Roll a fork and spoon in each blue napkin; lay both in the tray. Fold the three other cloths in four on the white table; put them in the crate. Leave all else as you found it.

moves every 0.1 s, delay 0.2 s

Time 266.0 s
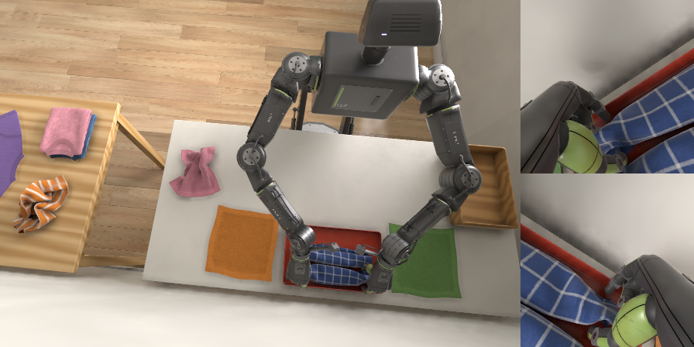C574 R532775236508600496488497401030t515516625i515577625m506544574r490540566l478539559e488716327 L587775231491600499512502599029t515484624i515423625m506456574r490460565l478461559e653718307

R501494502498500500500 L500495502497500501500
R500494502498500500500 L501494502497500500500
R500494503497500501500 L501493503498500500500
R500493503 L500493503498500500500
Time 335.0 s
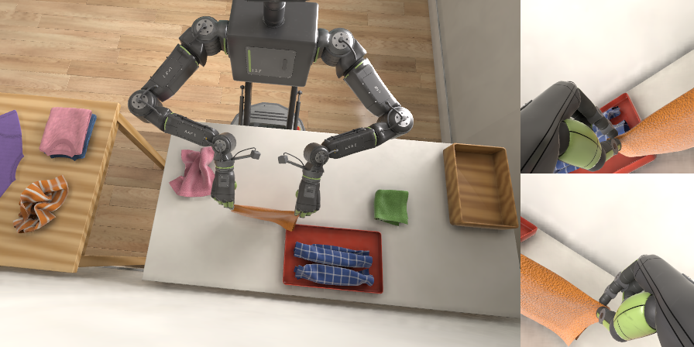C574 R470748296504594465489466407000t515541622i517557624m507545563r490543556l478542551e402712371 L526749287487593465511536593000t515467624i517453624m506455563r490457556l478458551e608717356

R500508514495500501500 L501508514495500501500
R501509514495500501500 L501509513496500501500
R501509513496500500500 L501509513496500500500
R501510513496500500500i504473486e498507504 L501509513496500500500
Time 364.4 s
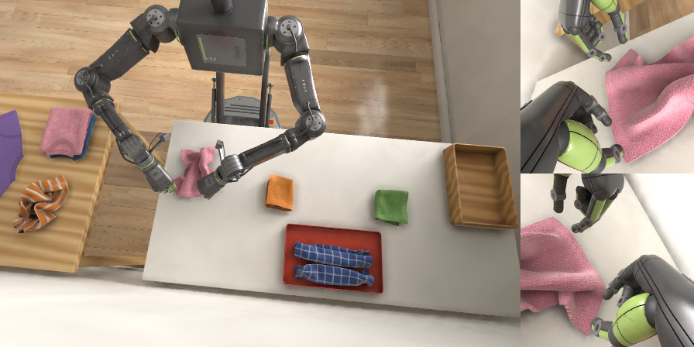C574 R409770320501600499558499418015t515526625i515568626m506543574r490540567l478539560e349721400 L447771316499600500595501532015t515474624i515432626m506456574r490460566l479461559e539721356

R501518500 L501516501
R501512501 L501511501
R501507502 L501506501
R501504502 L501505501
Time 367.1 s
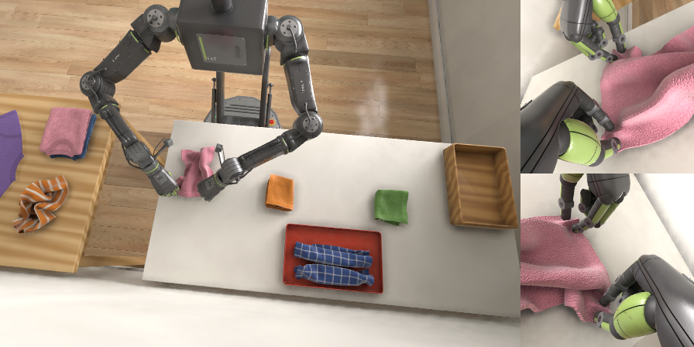C574 R411778318500600499560499420000t515536625i516555626m506543574r490540567l478539560e352725399 L445778315498600499594502535000t515463625i516441626m506457574r490460566l479461559e537725357

Rt502522492i503480492m500500498r500500497l501501498 Lt501494499i501506499
Rt504532485i506469484m500500497l501500497 Lt502482494i503518494m500500498r500500498l500500499
R501503502t504535483i505465481m500500497r500500497l501500497 L502504502t503470487i505530487m500500497r500500497l500500497
Rm500500497r500500497 Lt505462481i508537480m500500497r500500497l501500497
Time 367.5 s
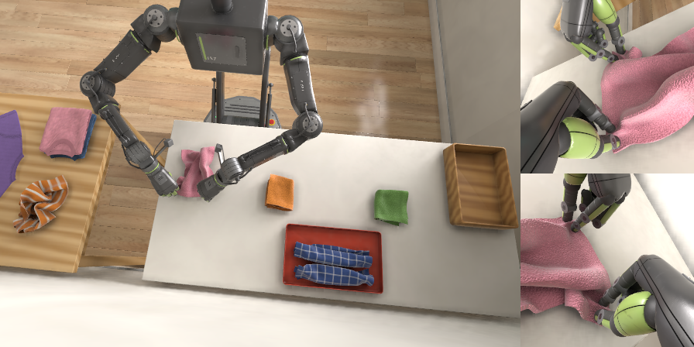C574 R411778318500600499560499420000t515538625i518554626m506544574r490540565l479539559e352725398 L445778315498600499594502535000t515462626i516443627m506457574r490460566l479461559e537725357

Rm500500497r500500497l501500497 Lm500500497r500500497
R499503501m500500497r500500497 L501504502m500500497r500500497l501499498
Rm500500497r500500497l500500498 Lm500500497r500500497l501500498
Rm500500497r500501497l500500498 Lm500500497r500500497l500500498
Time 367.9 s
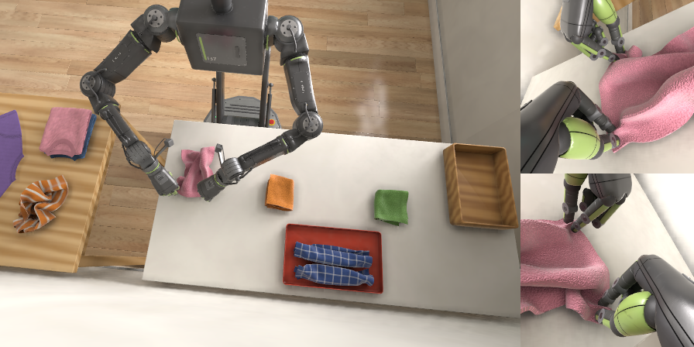C574 R411778318500600499560499420000t514538625i517553626m506544570r490540562l479539556e352725398 L446778315498600499594502535000t515461626i516444627m506456571r490460563l479461556e537725357

R499500501501498500500m500500497 L502501501501501499500m500500497r500500497l500500498
R499495502501496500500m500500497r500501498l500501498 L503495502501502499500m500500497l500500498
R499486502500493500500 L504487502500504500500m500500497r500499498l500499498
R500476502500490500500m500501498r499501499 L505477501500506500500m500500497
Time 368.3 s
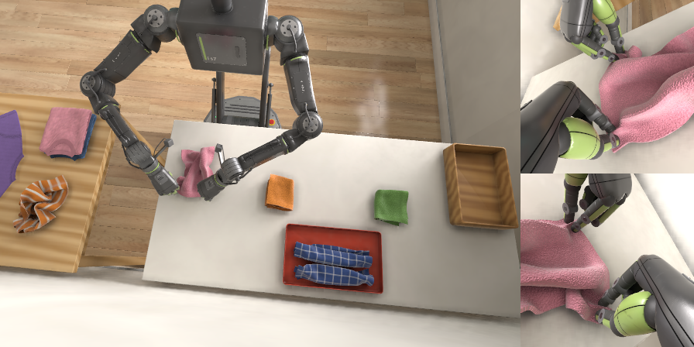C574 R411778318500600500561500421000t514538625i517554626m506544566r490541558l479539553e352725398 L446778315499600500594501534000t515461626i516444627m506456567r490460559l479461554e537725357

R502471503500488500500r499501499l500501499 L506471502500507500500m500499498r499499498
R504471504500488500500m500501499 L507471502500507500500r499499499l500499499
R505472503500488500500r500501499l500501499 L508472502500507500500m500499499
R506472503500487500500r500502499 L509473502501507500500r500498499l500499499
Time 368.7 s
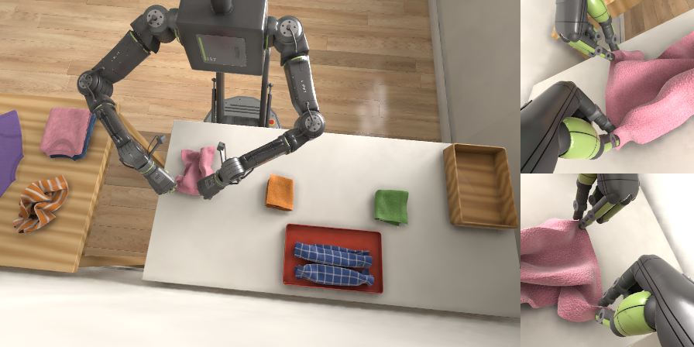C574 R411769319500600500573500431000t514538625i517554626m506545563r490542557l478541551e351721397 L448769316499600500597501526000t515461626i516444627m506456563r490459557l479460552e539720356

R507472503500487500500l500501500 L510473502501507500500
R508473503500488500500 L511473503500507500500
R508473503500489500500 L511473503500507500500
R509473504500489500500e506488490 L511473503500507500500e504486499
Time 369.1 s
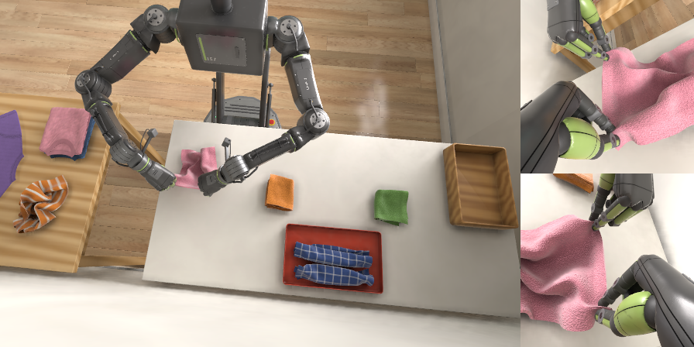C574 R413759320500600500583500444000t514538625i517553626m506545563r490543556l478542551e352718395 L451759316499600501599501517000t515461626i516444627m506455563r490457556l478458551e540717356

R509473504500489500500 L511473503500507500500
R508473504500489500500 L511474503500506500500
R509474503501489500500 L511474502500506500500
R509474502501490500500 L511474501500506500500
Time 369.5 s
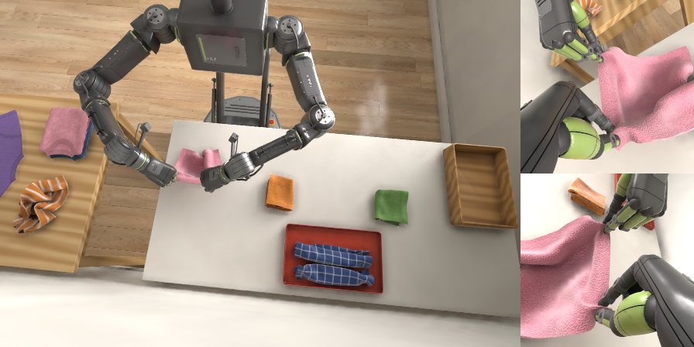C574 R416747321500600500591500459000t514538625i517553626m506545563r490543556l478542551e355713391 L455748317499600500600501506000t515461626i516444627m506455563r490457556l478458551e543711355

R510473501500492500500 L511473501500505500500
R510474501500494500500 L512474501501504499500
R510474501500495500500 L512474500501503499500
R510474500500495500500 L512474500500502500500
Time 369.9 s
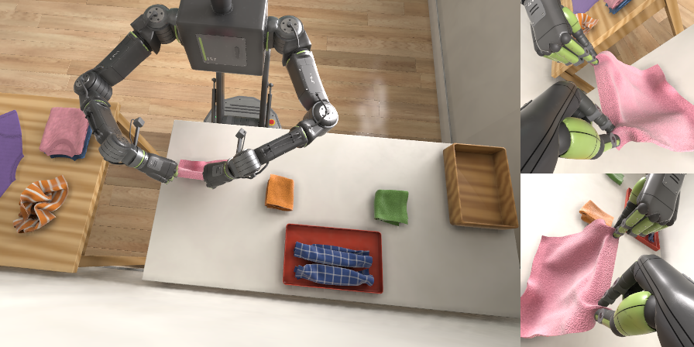C574 R420737322500600501596500472000t515538625i516554626m506545563r490543556l478542551e359709386 L460737317499600500600501498000t515460626i516444627m506455563r490457556l478458551e544707355

R510474500500495500500 L512474500500502500500
R511474500500495500500e512483490 L512474500500503500500e500485500
R510474500500495501500 L512474499500503500500e501484501
R510474500500495501500 L512473499500503500500
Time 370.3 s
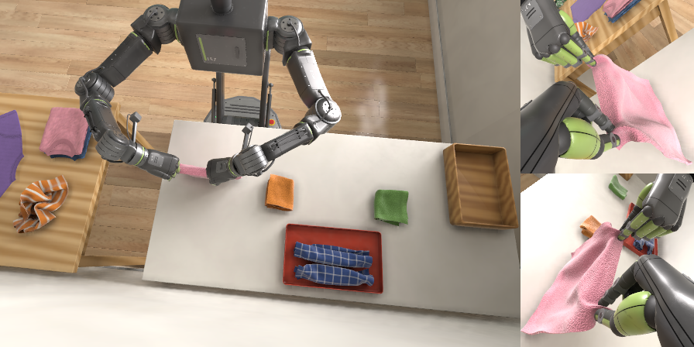C574 R424726321500600501598500480000t515538625i516554626m506545563r490543556l478542551e363704382 L464726317499600501600501494000t515460626i516444627m506455563r490457556l478458551e545702355

R509477500500496500500 L511477500500503499500
R507482500500497500500 L509482501500502499500
R504488501500498500500 L505488501
hold
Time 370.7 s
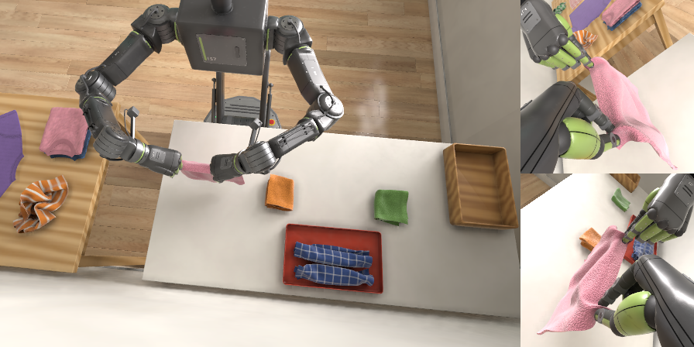C574 R429715321500600501599500487000t515538625i516554626m506545563r490543556l478542551e369697378 L469715316499600501599501489000t515460626i516444627m506455563r490457556l478458551e545696356

hold
L501500501
hold
hold
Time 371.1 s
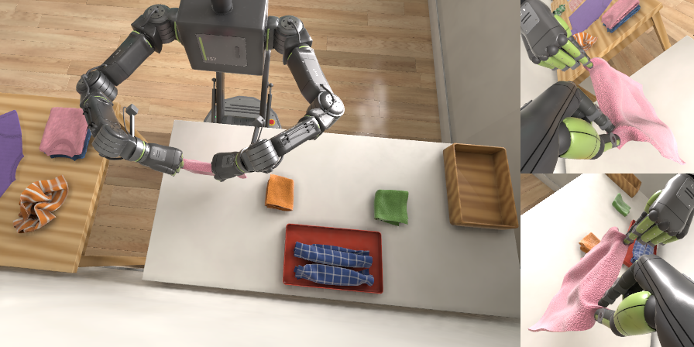C574 R430712321500600501599500488000t515538625i516554626m506545563r490543556l478542551e370695377 L470712316499600501599501488000t515460626i516444627m506455563r490457556l478458551e545694356

hold
hold
hold
hold
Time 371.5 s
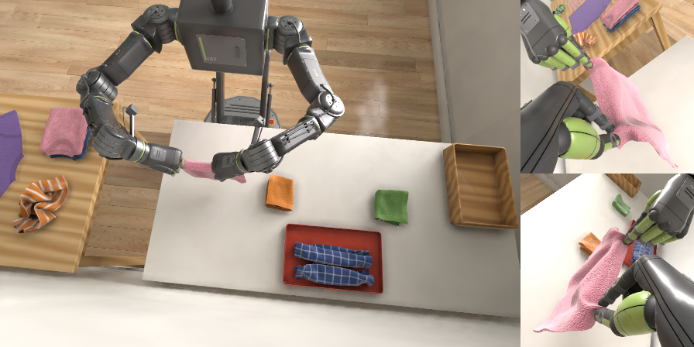C574 R430712321500600501599500488000t515538625i516554626m506545563r490543556l478542551e370695377 L470712316499600501599501488000t515460626i516444627m506455563r490457556l478458551e545694356

hold
hold
hold
R499500497498500500500 L501500497498500500500
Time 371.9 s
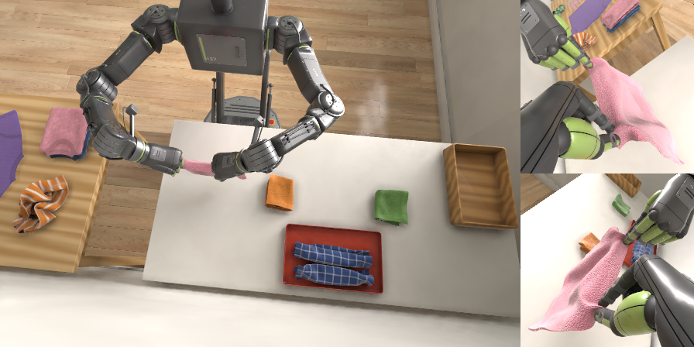C574 R430712321500600501599500488000t515538625i516554626m506545563r490543556l478542551e370695377 L470712316499600501599501488000t515460626i516444627m506455563r490457556l478458551e545694356

R500501493496500501500 L501501493496500500500
R500502488494501501500 L501501488494500500500
R501502485493501501500 L502502485493500501500
R501502483492500501500 L502502483492501501500
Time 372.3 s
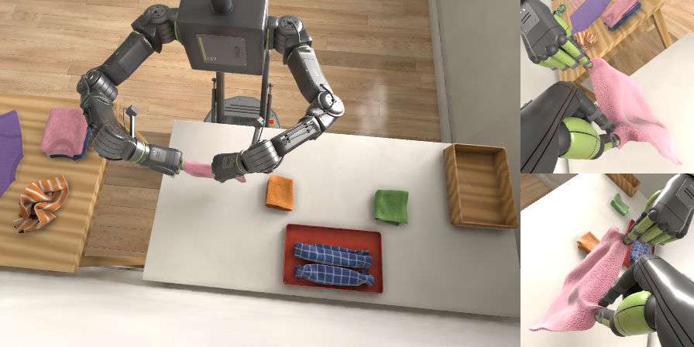C574 R430712319500600498599500489000t515538625i516554626m506545563r490543556l478542551e371695377 L471712314499600498599501488000t515460626i516444627m506455563r490457556l478458551e545694356

R501502483491500501500 L503502483491500501500
R501503483491501501500 L502503483491500501500
R500505485491501501500 L502505485491500501500
R500510490490500501500 L501510489490500500500
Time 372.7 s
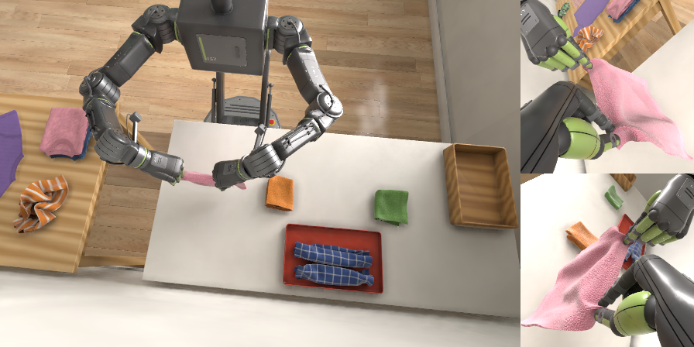C574 R431713311499599487599500488000t515538625i516554626m506545563r490543556l478542551e373695376 L471713306497599487599501488000t515460626i516444627m506455563r490457556l478458551e544695355

R499515495490500501500 L501514495490500500500
R499516504 L501515505
R500515511 L501514512
R500513515499500500500 L502513515499500500500e513507505
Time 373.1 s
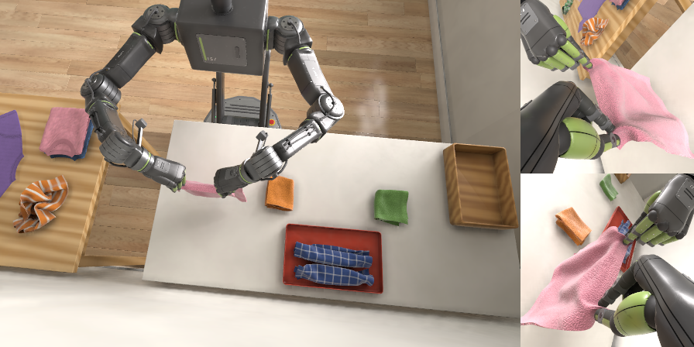C574 R431718306497596473599500488000t515538625i516554626m506545563r490543556l478542551e371700377 L471718301496596473599501487000t515460626i516444627m506455563r490457556l478458551e548699356

R500513517e487507508 L502513516e514507507
R500512517 L502512517e512507506
R500511517 L501512516
R500512517 L502512516
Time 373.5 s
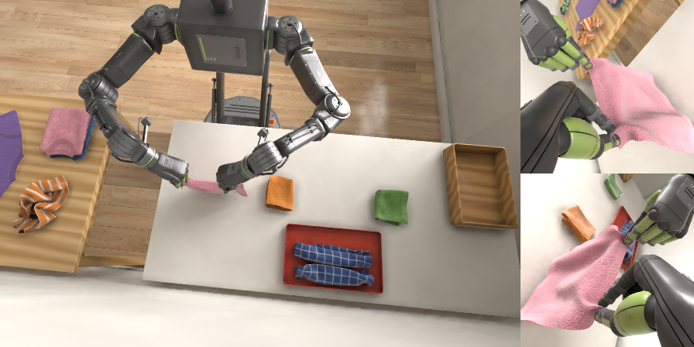C574 R432723311497596472599500488000t515538625i516554626m506545563r490543556l478542551e367702380 L472723306496596472599501487000t515460626i516444627m506455563r490457556l478458551e552701358

R500512516 L502512517
R501512516501500500500 L502512517501500500500
R501512517 L502512516
R501512517501501500500 L501512516501500500500
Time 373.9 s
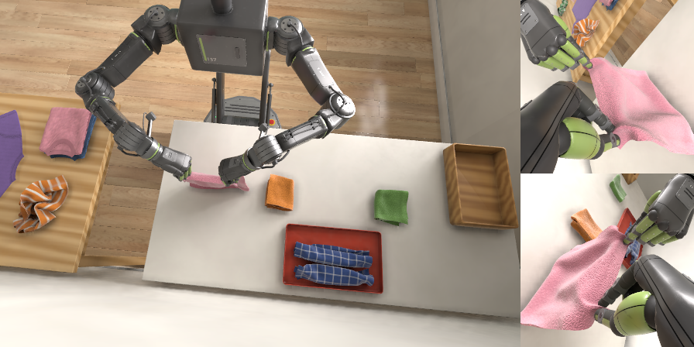C574 R432728317497596472599500488000t515538625i516554626m506545563r490543556l478542551e362705383 L473728313496596472599501487000t515460626i516444627m506455563r490457556l478458551e557704360

R500512517501501500500 L502512517501500500500
R500512517502500500500 L502512517502500500500
R500512517 L502512517
R501512517501500500500 L501512517
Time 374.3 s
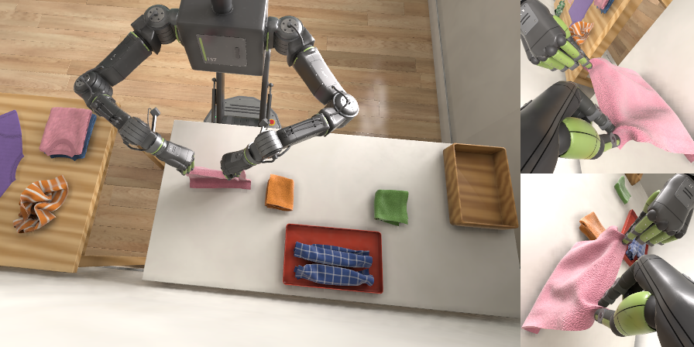C574 R433733324497596473599500488000t515538625i516554626m506545563r490543556l478542551e359708386 L474733319496596474599501487000t515460626i516444627m506455563r490457556l478458551e561707363

R501512517501500500500 L501511517501500500500
R500511517502500500500 L502511517502500500500
R500511517502500500500 L502511517502500500500
R501511517502500500500 L502511517502500499500e508501506
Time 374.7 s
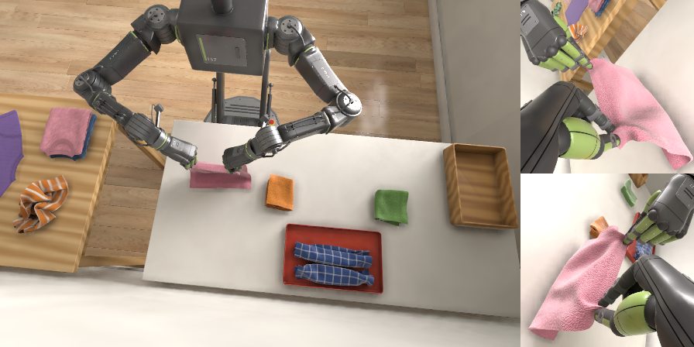C574 R434738331497597475599500488000t515538625i516554626m506545563r490543556l478542551e356711390 L474738326496597476599501487000t515460626i516444627m506455563r490457556l478458551e565710366

R501511517502500500500 L502511518502500499500
R501511518503500500500 L501511517502500500500
R500512518 L502512517503500500500
R500511517502501500500 L502510518
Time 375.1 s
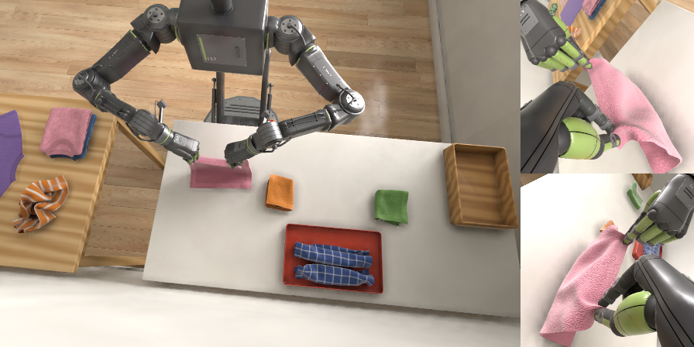C574 R435742337498597478599500488000t515538625i516554626m506545563r490543556l478542551e354713392 L475742332496597478599501487000t515460626i516444627m506455563r490457556l478458551e568711367

R501511517503501500500 L501510518502500500500
R501508515 L501508514502500500500
R500506511501500500500 L501506510
L501503506
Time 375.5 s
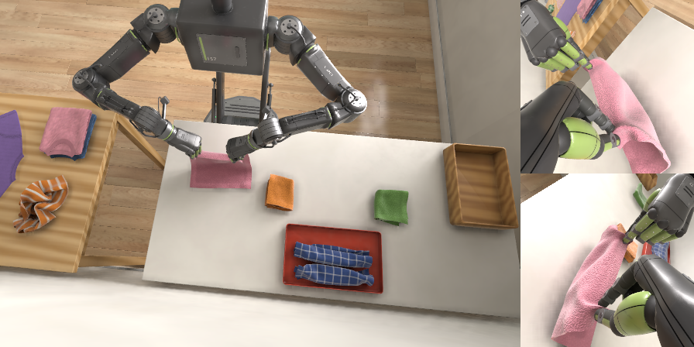C574 R436747344498598481599500487000t515538625i516554626m506545563r490543556l478542551e352715394 L476747339496598481599501487000t515460626i516444627m506455563r490457556l478458551e570713370

R499501503
L500500502
hold
hold
hold
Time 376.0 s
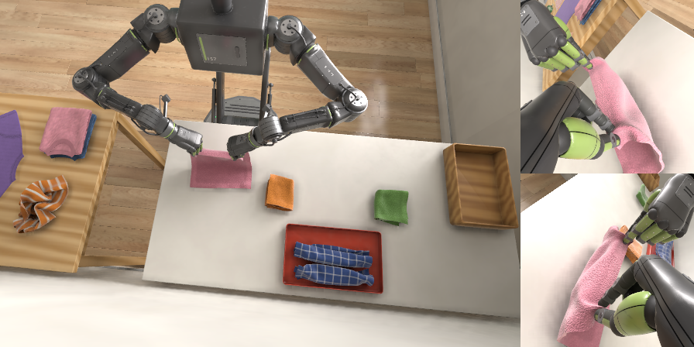C574 R436749347498598482599500488000t515538625i516554626m506545563r490543556l478542551e351716396 L476749342496598482599501487000t515460626i516444627m506455563r490457556l478458551e571714371

hold
R500502499501499500500 L501503500501499499500
R500505497 L501506498502498499500
R501509494502498500500 L501509496503497500500
R501510492503497500500e506503494 L501511495503497500500
R501511491503497500500e506503494 L501512494503497500500
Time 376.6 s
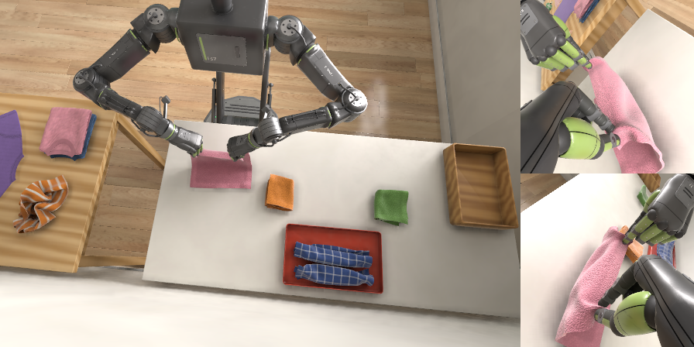C574 R436750346498599483599500489000t515538625i516554626m506545563r490543556l478542551e352716395 L477750341497599483599501488000t515460626i516444627m506455563r490457556l478458551e571714370

R501511491503498500500e506503494 L501512494503497500500
R501511491503498500500 L500512494503497500500
R500511491502498500500 L500512493502498500500
R500511492502499500500 L500512493502499500500
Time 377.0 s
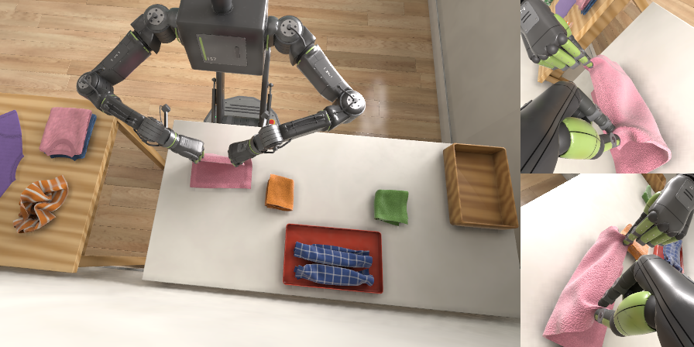C574 R437755341499599488600500493000t515538625i516554626m506545563r490543556l478542551e356718391 L477756338498599488600501493000t515460626i516444627m506455563r490457556l478458551e570717370

R500511491502499500500 L500511493502499500500
R499511491502499500500 L500511492502499500500
R499511491502499500500 L500511492
R500511491 L500511493502499499500
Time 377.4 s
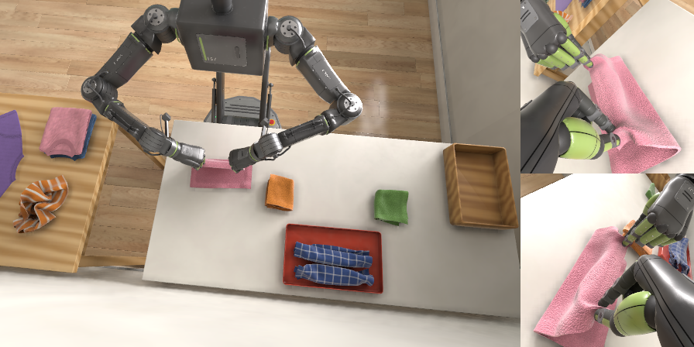C574 R437760337499600491600500495000t515538625i516554626m506545563r490543556l478542551e358720390 L477760335498600491600502495000t515460626i516444627m506455563r490457556l478458551e568719370

R499510491501499500500 L500510492502500499500
R499510491502499500500 L499510492502500500500
R499511491502500500500 L499510492502500500500
R499511492502500500500 L500510492502500500500
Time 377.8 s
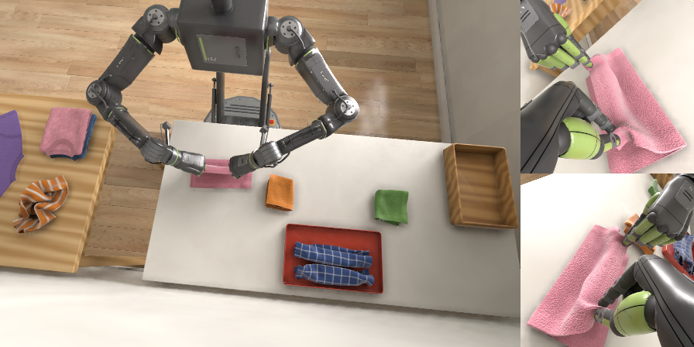C574 R436765333500600494600500496000t515538625i516554626m506545563r490543556l478542551e361722388 L477765331499600494600501496000t515460626i516444627m506455563r490457556l478458551e566721368

R499510492502500500500 L500510492502500500500
R499510491502500500500 L500510492502500499500
R499511491502500500500 L499509492502500499500
R498511491502500500500 L499509492
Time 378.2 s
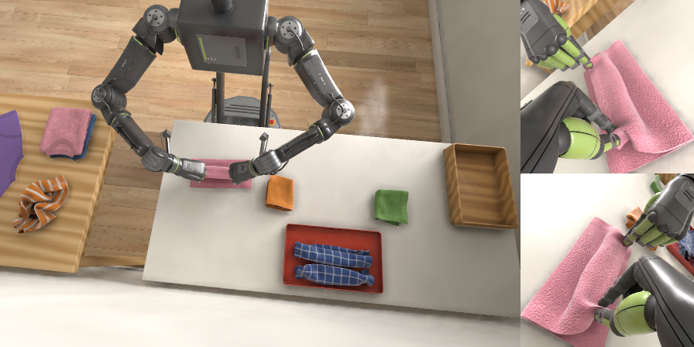C574 R436770329500600497600500496000t515538625i516554626m506545563r490543556l478542551e364724386 L476770327499600498600501496000t515460626i516444627m506455563r490457556l478458551e563723367

R498510492 L499509492501500500500e493501496
R499507494 L500508494
R499505496500500500500 L500505495
R499502498
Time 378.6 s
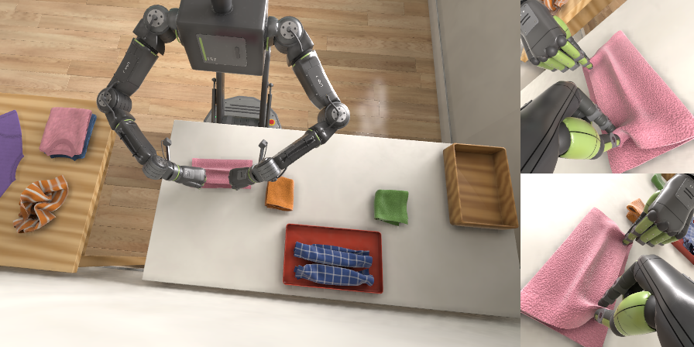C574 R435775325500600500600500496000t515538625i516554626m506545563r490543556l478542551e369727383 L476775323499600501600501496000t515460626i516444627m506455563r490457556l478458551e559725365

hold
hold
R499499498 L500499498
R499500495499501500500 L500500495499500500500
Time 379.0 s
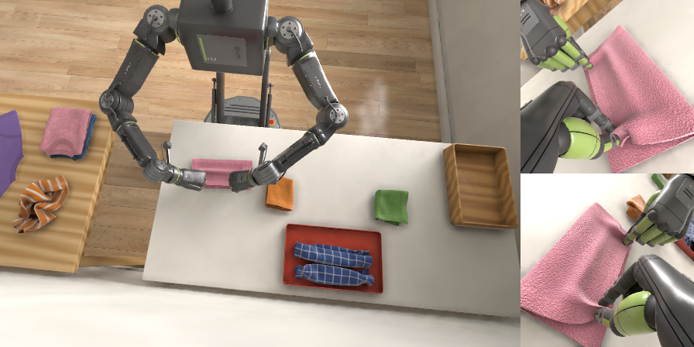C574 R435776324501600501600499496000t515538625i516554626m506545563r490543556l478542551e369727383 L475776322499600501600501496000t515460626i516444627m506455563r490457556l478458551e558725365

R499501495 L499501495
R499501497 L500501497
hold
R500500501 L501500500
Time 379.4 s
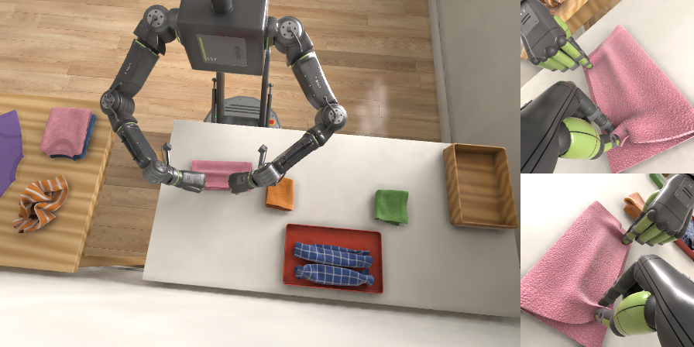C574 R435777321501600500600499495000t515538625i516554626m506545563r490543556l478542551e370727382 L475777320499600500600501496000t515460626i516444627m506455563r490457556l478458551e557725365

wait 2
R499500501i507466482 L501500501t504464482i507536481
R498500501500499501500t503522490i504478490m500499502r500499502l500499501 L502501501t502477489i504524489m500501503r500501502l500501501
R497500501t501498498i500503498m500499506r500498505l501499503 L503501501t500503498i500499498m500501506r500501504l501502505
R496500501t501481499i499521500m500497509r500496507l501497506 L504500501t499521500i498481499m500501510r500503507l501502507
R496500501t500477500i499524499m500499505r500498507l501498507 L504500501t499525499i498478498m500500509r500502507l501501506
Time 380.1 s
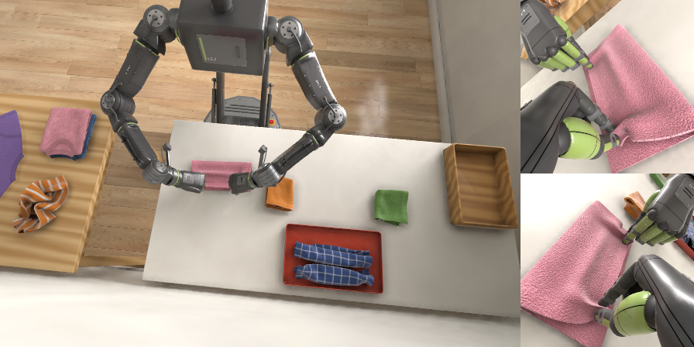C574 R435777321500600500600500496000t515538625i516554626m506545563r490543556l478542551e371727382 L475777320499600500600501496000t516460625i517444627m506455563r490457556l478459551e557725364

R497499501t500477500i499524499m500500502 L503500500i498478498m500500505r500501505
R497499501t500489500i500516498m500500502r500501503l500500502 L502499501t500508499i499485498r500500502l500500502
R497499501t500498500i500510499m500501504l500500501 L503499501i500491499r500500502
R497499502t500502500r500500501 L503499501
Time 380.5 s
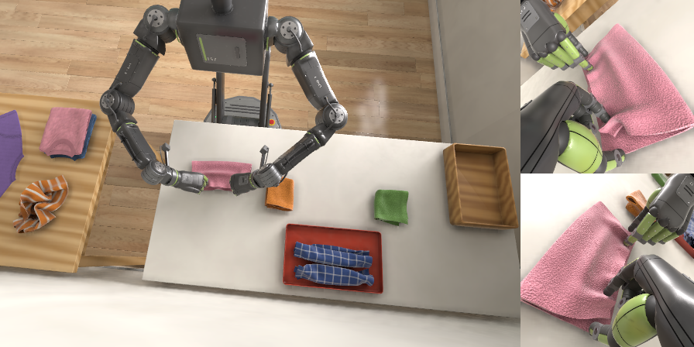C574 R433777321500600500600500496027t515517624i515576625m506543571r490540564l479539558e370727382 L477777319499600500600501496027t515482624i515424625m507456574r490460564l479461558e558726365

R497499502t500503500i500501500 L502499501i500499500
Ri500498500 L502498501i500501501
R498498501i500496501 L502498501i500503501
R498497501i499495501 L502497501i500504501
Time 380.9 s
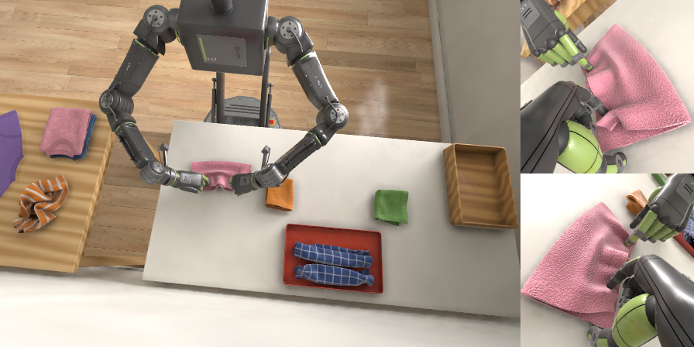C574 R432777322500600500600500496034t515516624i515585624m506544574r490540566l478539559e369727383 L478777319499600500600501496033t515484624i515415624m507456574r490460566l479461559e559725365

R498495501i499495501 L501496501i500505501
R499493501i500496500 L500493500i500505501
R500490501i501497500 L500490501
R500485501e498490498 L500485501
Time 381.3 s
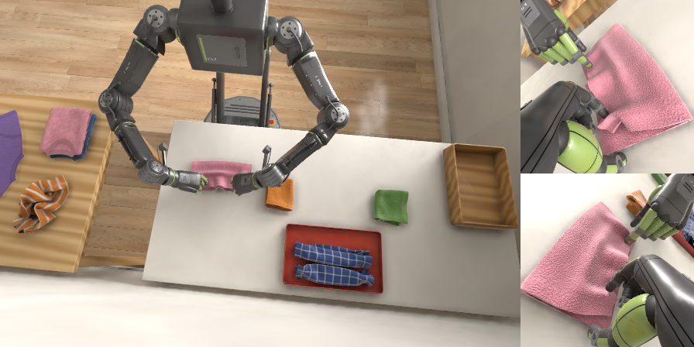C574 R431776322500600500600500496030t515516624i514580625m506544574r490540566l478539559e369727383 L479776319499600500600501496031t515484624i515420625m507456574r490460566l479461559e559725365

R501481501 L500482501
R502480501 L498479501
R502481501 L497481501
R501487501 L498487501
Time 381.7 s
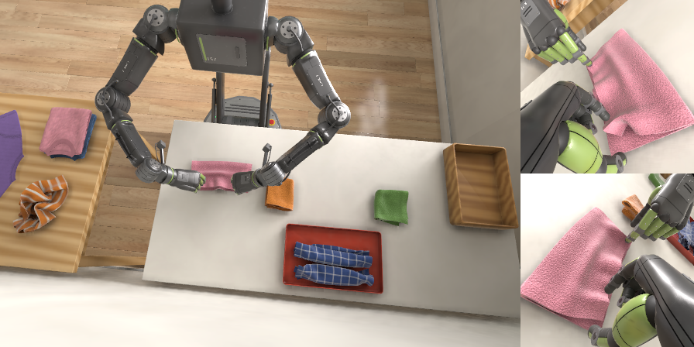C574 R431770322500600500600500496029t515517624i515578625m506544574r490540566l478539559e368723382 L479770319499600500600501496030t515484624i515423626m507456574r490460566l479461559e560722365

hold
L500498501
hold
hold
